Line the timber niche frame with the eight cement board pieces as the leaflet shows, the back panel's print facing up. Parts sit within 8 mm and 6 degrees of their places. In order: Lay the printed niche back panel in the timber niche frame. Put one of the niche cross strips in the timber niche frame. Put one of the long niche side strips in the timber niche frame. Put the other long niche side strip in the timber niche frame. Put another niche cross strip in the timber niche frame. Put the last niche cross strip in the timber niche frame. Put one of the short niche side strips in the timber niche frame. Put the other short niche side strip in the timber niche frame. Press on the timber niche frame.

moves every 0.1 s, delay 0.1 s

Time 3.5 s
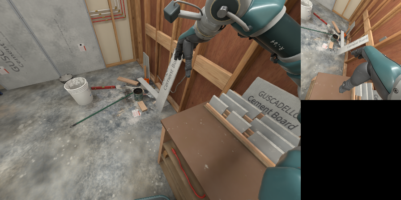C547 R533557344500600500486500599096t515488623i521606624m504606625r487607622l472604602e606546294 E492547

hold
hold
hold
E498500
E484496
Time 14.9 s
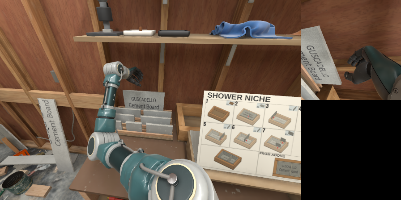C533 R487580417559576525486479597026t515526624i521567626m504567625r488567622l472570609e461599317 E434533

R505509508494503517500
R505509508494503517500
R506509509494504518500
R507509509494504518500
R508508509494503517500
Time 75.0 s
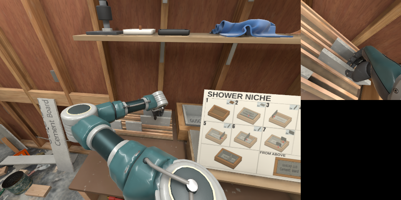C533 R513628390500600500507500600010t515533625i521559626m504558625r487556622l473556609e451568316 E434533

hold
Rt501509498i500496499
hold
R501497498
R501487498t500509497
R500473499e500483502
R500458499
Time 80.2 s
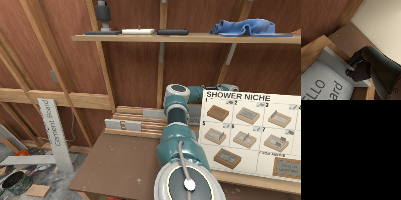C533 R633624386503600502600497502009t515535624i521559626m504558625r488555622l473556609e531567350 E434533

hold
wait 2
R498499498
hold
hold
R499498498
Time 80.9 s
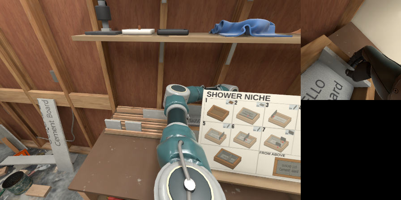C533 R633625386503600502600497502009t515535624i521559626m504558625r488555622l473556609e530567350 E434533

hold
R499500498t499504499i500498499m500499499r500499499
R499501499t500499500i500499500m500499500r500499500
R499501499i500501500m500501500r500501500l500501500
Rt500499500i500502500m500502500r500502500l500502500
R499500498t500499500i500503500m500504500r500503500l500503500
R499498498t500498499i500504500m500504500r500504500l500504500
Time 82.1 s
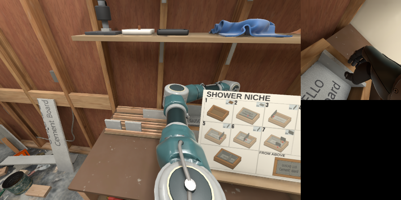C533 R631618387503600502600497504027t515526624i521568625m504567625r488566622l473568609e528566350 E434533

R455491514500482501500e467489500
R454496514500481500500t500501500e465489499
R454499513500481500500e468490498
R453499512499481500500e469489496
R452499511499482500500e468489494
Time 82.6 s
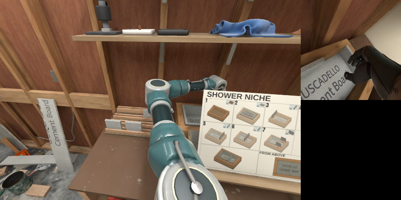C533 R608613394502600503593497536026t515526624i521567625m504567625r488568622l473570609e509561350 E434533

R450499511500482501500e469493493
R450500510500481501500e471493492
R449501509499481501500e473492491
R449501508499482501500e472492489
R448500507500482500500
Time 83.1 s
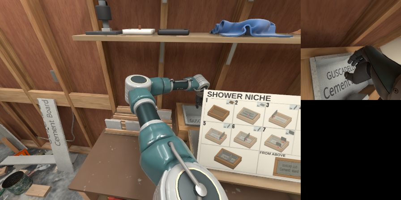C533 R581613401501600502575498566026t515527624i521567625m504567625r488568622l473570609e491555345 E434533

R448501506500481500500
R447501505499481501500
R447502504499482501500
R447502502499482501500
R447502501500481500500e479495485
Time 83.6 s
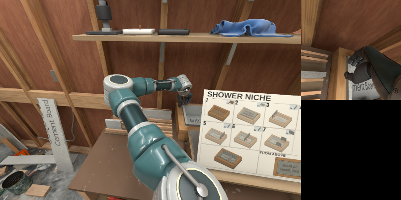C533 R552614405500600501548499588026t515527624i521567625m504567625r488568622l473570609e475553337 E434533

R446502500500481500500
R447503499499482501500
R453503499499484501500
R460502499500486500500
R473501498500491500500
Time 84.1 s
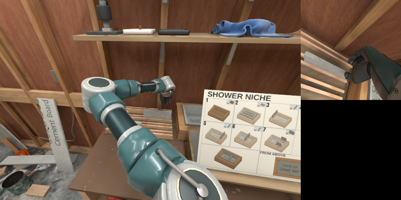C533 R524616406500600500516500599026t515527624i521567625m504567625r488568622l473570609e463551328 E434533

R489500498500496501500
hold
hold
R500499498
R500504498t500501500r500497500l500497500
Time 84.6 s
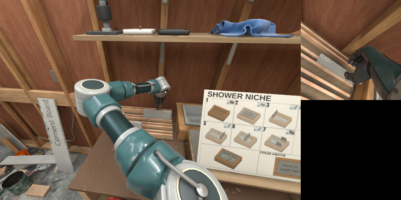C533 R517616406499600500507500600026t515527624i521567625m504567625r488568622l473570609e460551326 E434533

R501512499t500506499i500498500m500499500
R502518500t500502500m500498500l500498500e504510506
R502521500t500502500i500499500m500499500l500499500e503511505
R501519499t500505499i500497499m500498500e503509504
R501514498t500500499i500499500m501500500e502510503
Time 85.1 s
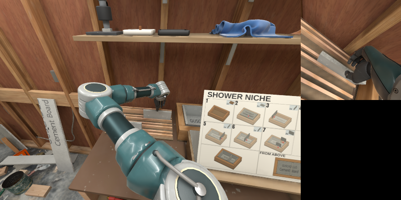C533 R517624406499600500507500600021t515529624i521566625m504566625r488565622l473567609e461555327 E434533

R500508498t500504499i500497500m500499500e501507502
Rt500497501i500500501m500498500
Rt500500501i500501500m500499500
Rt500505499i500498499m500498499
Rt500499500i501500500m500499500
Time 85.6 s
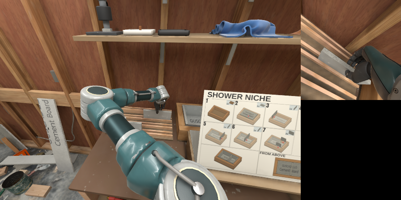C533 R517628406499600500508500600018t515531624i521564626m504564625r488565622l473567609e461558327 E434533

Ri500500501
Ri500501501m500500501
R502499499
hold
hold
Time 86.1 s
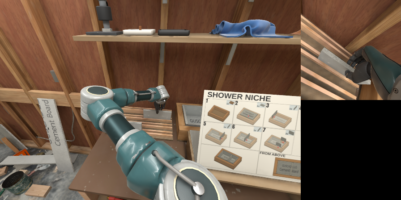C533 R517628406500600500508500600018t515530624i521564626m504563625r488565622l473567609e461558327 E434533

hold
Rt500504501i500493500m500494500r500495500l500495500
hold
Rt500505500i500493499m500494499r500495500l500495500
Rt500504499i500494499m500494499r500495500l500495500
Rt500502499i500498499m500494500r500495500l500495500
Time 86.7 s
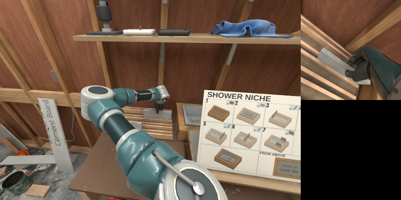C533 R517628406500600500508500600010t515533625i521558626m504558626r488560622l473562609e461558327 E434533

Rt500505499i500497499m500500499r500493500l500493500
Rt501511497i499496498m500500499
Rt501512497
Rr500497499
Ri500495499
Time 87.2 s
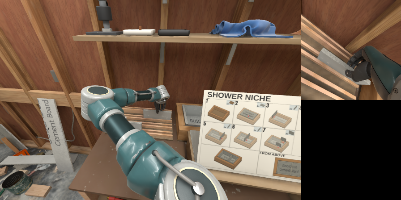C533 R517628406500600500507500600009t515533625i521557626m504557625r487555623l473554609e461558327 E434533

Rr501496498
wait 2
R500488499
R500474499
R500460498
R502450498e502474496
R507447498500502500500t499510497r500498499e505474498
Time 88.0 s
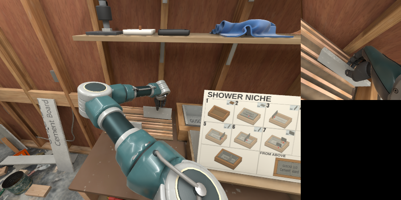C533 R517619406500600500507500600009t516533625i521558626m504557625r488554622l473554609e461553326 E434533

R515452497500505500500e507478500
R530467495500510500500e512486507
R544482494500515500500e517496514
R551493493500517500500e520500517
R552497492500517500500
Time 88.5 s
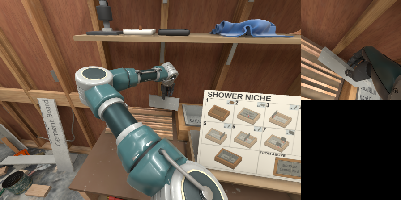C533 R530598405499600500522500598009t516534625i521558626m504557625r487554622l473554609e465542328 E434533

R552497491500517500500
R551497491500517500500
R551498490500517500500
R552498490500517499500
R552498489500517499500e529506517
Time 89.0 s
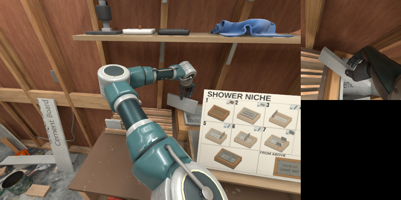C533 R557597401499600500551501586009t516534625i521558626m504557625r487554622l473554609e477544337 E434533

R551499489500517500500e530506516
R551499488501517500500e531508515
R551499488501517499500e532510514
R551499488500517499500e535510513
R551499488500517500500
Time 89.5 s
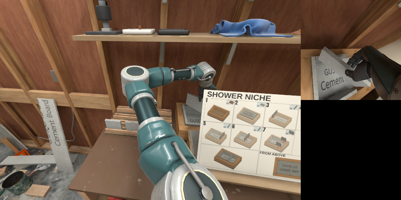C533 R585598395499600500576500565009t516534625i521558626m504557625r487554622l473554609e493547345 E434533

R550500488500517500500
R548500488500516500500
R541499489500514499500
R531499491500511499500t498509497i500494497
R516499494501506500500
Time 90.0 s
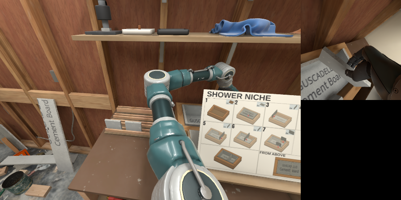C533 R610598390499600500592501539009t516534625i521558626m504557625r487554622l473554609e511553349 E434533

R505499497
hold
hold
hold
hold
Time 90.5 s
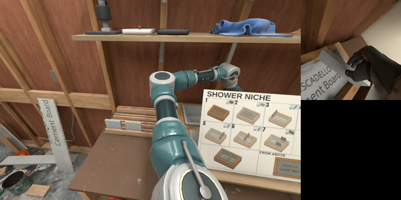C533 R615598389499600501594500534009t515533625i521557625m504557625r487554622l473554609e515554350 E434533

R499499499
hold
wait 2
R499508497
R499517496500500501500
R498521497500502501500
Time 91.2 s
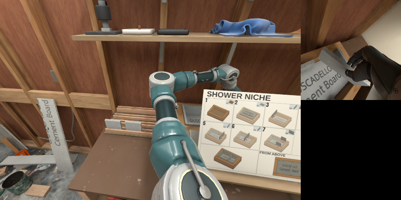C533 R615601389499600501594501534009t515533625i521557625m504557625r487554622l473554609e515554350 E434533

R497522498500504501500
R494519499500506500500
R491516499500509500500
R489515499500511500500
R490514500500511500500
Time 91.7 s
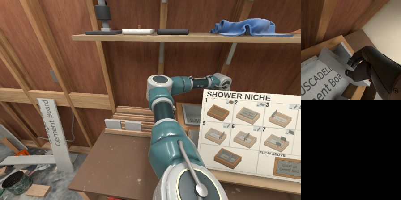C533 R611612388498600501597502523009t515533625i521557625m504557625r487554622l473554609e512557350 E434533

R490514500500511500500
R490514499500511501500
R490514499500511501500e498509500
R491514500500510500500e498509500
R491512500500506500500
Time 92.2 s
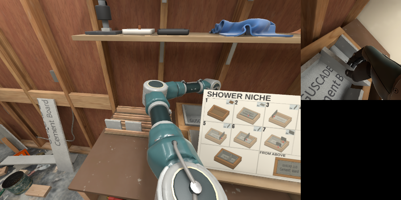C533 R606620389497600501600503502009t515533625i521557625m504557625r487554622l473554609e508563350 E434533

R492509499500503500500
R495505498
hold
R500499499
hold
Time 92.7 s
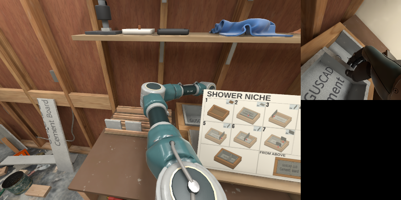C533 R604624389498600501600502498009t515533625i521558625m504557625r487554622l473554609e506565350 E434533

R500499499t499507498i499496499
R500500499t500502500i500499500r500499500
R500501499t500499500i500501500m500501500r500501500l500501500
Rt500499500m500502500r500502500l500502500
Rt500498500i500502500m500503500r500502500l500503500
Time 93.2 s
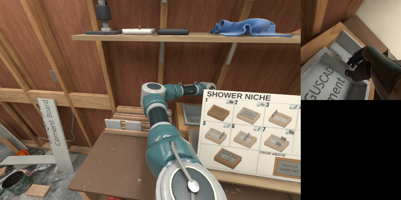C533 R604625390498600501600502498011t515532625i521559626m504558625r487555622l473555609e506565350 E434533

R499498498t500498500i500503500m500503500r500503500l500503500
R500495498t500495500i500506500m500506500r500507500l500506500
R500485498t500495500i500507500m500508500r501507499l500509500
R496476498500499500500m500506500r500508499
R480475498499495500500r500506500l500508500
R463479497498490500500l500506500
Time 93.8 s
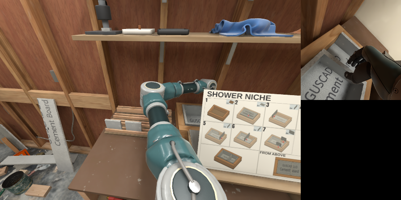C533 R603619389498600501600502499025t515527625i521567626m504566625r488564621l473564609e505564349 E434533

R451487497497486500500e460488489
R447495497496485499500r500501500e456490485
R446499497496484499500
R447500497497484499500
R447500496497485499500
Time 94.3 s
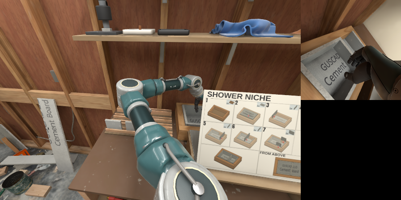C533 R578613388500600495597501523026t515526625i521567626m504567625r487568622l473570609e483558342 E434533

R446499496497485499500
R446499496497485499500e466493474
R447500496497485499500
R447500496497485499500
R447500496497484498500
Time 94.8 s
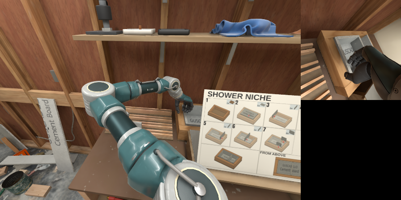C533 R549613387504599491587501550026t515526625i521567626m504567625r487568622l473570609e462555327 E434533

R446500496497485498500
R446501496498485499500e476500468
R446501496498485499500e478499467
R447501496498485498500e481501468
R447501496498485498500e485495470
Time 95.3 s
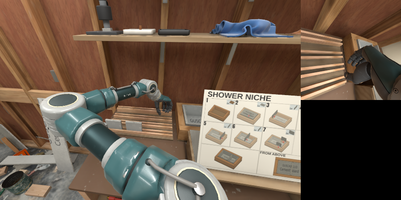C533 R520614386511599488569501573026t515526625i521567626m504567625r487568622l473570609e447555309 E434533

R446501496498485498500e489482471
R446501496498486498500e493475474
R446501497499486498500e496475477
R446501497499485497500e498478480
R446502496499485497500e500481483
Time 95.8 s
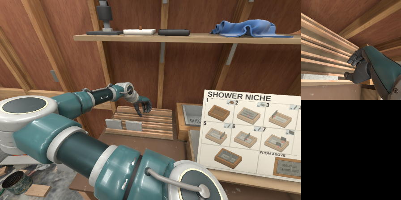C533 R491615385519598489546501589026t515526625i521567626m504567625r487568622l473570609e441546293 E434533

R446502496500486498500e501483486
R447502496500486498500e501487489
R448502496500486498500e501490492
R449502495499487498500e502492496
R457501496499489498500e502493499
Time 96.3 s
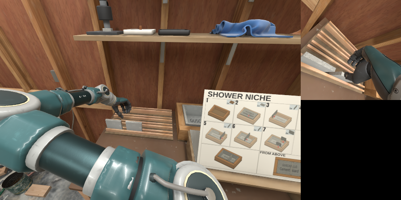C533 R462616383527596495521500598026t515526625i521567626m504567625r487568622l473570609e441538285 E434533

R468501497500491498500e502495502
R483500498
R495500498
R500499498500499501500
hold
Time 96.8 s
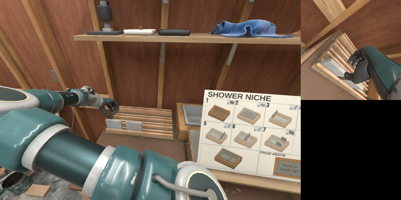C533 R447617383530595498508500600026t515526625i521567626m504567625r487568622l473570609e442536284 E434533

R502499499500500500500
R501501499t500504500i500496500m500497500r500497500l499497500
R501508499t500506499i500497500m500499500l499496500e501502506
R502516498t501510498i500495499m500498500r500497500l500497500e501503509
R502520499t500501500i500499500m500498500e501505510
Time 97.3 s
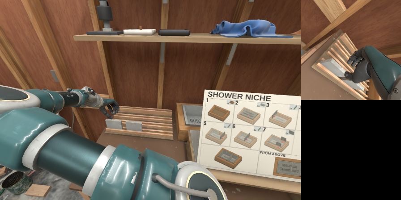C533 R447618383530595498507500600021t515529625i521565626m504565625r487566622l472568609e442535285 E434533

R502520499e500508510
R501516498m500499500e500507508
R500511498e500506506
R501505498e500504505
hold
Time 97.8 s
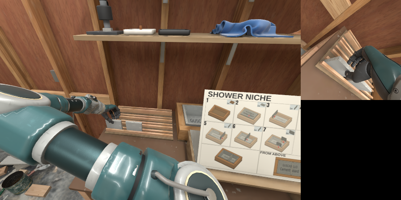C533 R448628382530595498507500600019t515530625i521564626m504564625r487564622l473567609e442538288 E434533

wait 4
R501499499
hold
hold
Rt500504500i500496500m500497500r500497500l500497500
Rt500506500i500494500m500495500r500495500l500495500
Rt500506500i500494500m500495500r500495500l500495500
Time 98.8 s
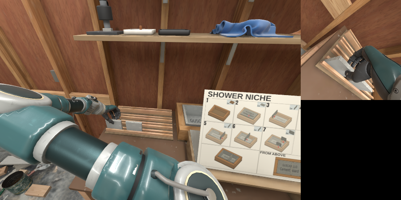C533 R448628382530595498507500600015t515532625i521562626m504562625r487563622l473565609e442538289 E434533

Rt500506500i500493500m500495500r500495500l500495500
Rt500501499i500499499m500495500r500495500l500495500
Rt500505499i499496499m500499500r500493500l500493500
Rt501509497i499495498m500500499
hold
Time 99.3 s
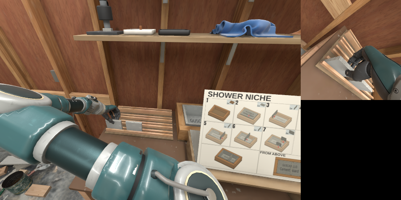C533 R448628382530595498507500600010t515533625i521558626m504558626r487554622l473556609e442538289 E434533

hold
Rt500508498
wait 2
R501487499e504490502
R501473499e508480500
R501457499
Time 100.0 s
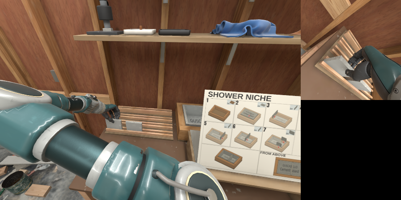C533 R448625382530595498507500600009t515534625i521558626m504559625r487553622l473554609e443536289 E434533

R502449498
R510448499500501500500
R522455500500503500500
R537470502500504500500
R548485502500504500500
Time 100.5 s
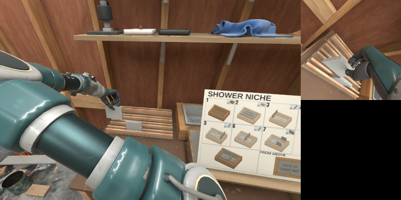C533 R454601383530595497510500600009t515534625i521558626m504559625r487553622l473554609e449521285 E434533

R553494502500505500500e515484513
R554497502500505500500
R554498502500505500500
R554498502500505500500
R554498501500505500500e513494518
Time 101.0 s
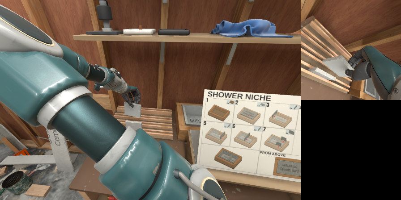C533 R483598385529596494519501598009t515535625i521558626m504559625r487553622l473554609e457512290 E434533

R554499501500505499500e510498518
R554499501501505499500e511499520
R554498501501505500500e513499522
R554498501500505500500e516499523
R554499501500505499500e519499525
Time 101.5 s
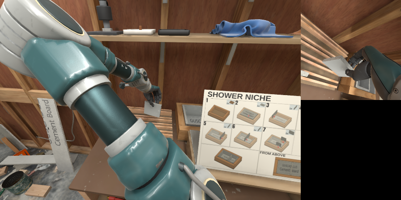C533 R512599386528596491528501596009t515535625i521558626m504559625r487553622l473554609e465509300 E434533

R554499500500505499500e524496525
R554498500500505500500e528495525
R554499500500505500500
R554499500501505500500
R554499500501506500500
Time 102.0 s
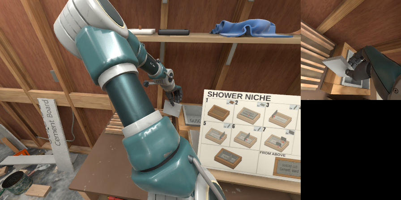C533 R541599387527595488537501593009t515535625i521558626m504559625r487553622l473554609e479505312 E434533

R554498500500505499500
R554499500500505499500
R554499500501505500500
R554499500501505500500e536507520
R554499500500505500500
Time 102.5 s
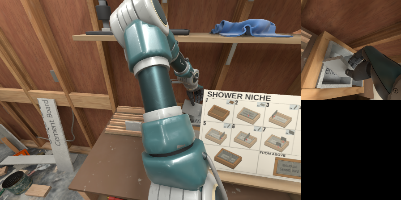C533 R570599387526596486546501589009t515535625i521558626m504559625r487553622l473554609e499503322 E434533

R553499500500505499500
R552499500501505499500
R545499499501505500500
R534499499500503500500e519516514
R518499499
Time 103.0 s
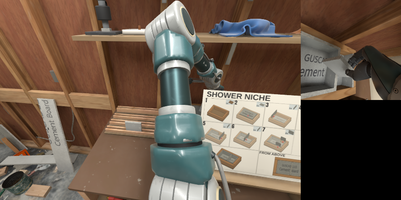C533 R596599388524596484554501584009t515535625i521558626m504559625r487553622l473554609e516508330 E434533

R505499499500501499500
hold
hold
hold
hold
Re500505504
